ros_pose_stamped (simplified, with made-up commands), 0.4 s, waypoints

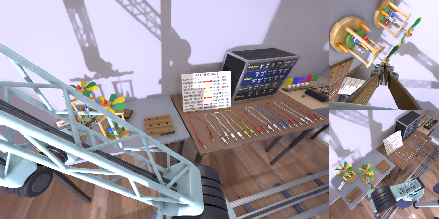R 635 -15 253, 49 -86 -12, 48 16 86, 1. Base. Camera 33 143 722, 48 -60 -64, -78 -62 0
pose: {position: {x: 0.6350, y: -0.0146, z: 0.2529}, orientation: {x: 0.649, y: 0.370, z: -0.002, w: 0.665}}
gripper: {position: 0.0011}
base: {forward: 0.0000, left: 0.0000, turn_left: 0.000}

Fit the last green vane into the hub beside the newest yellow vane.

pose: {position: {x: 0.6365, y: -0.0134, z: 0.2549}, orientation: {x: 0.656, y: 0.373, z: 0.000, w: 0.657}}
gripper: {position: 0.0161}
base: {forward: -0.0001, left: -0.0001, turn_left: 0.000}
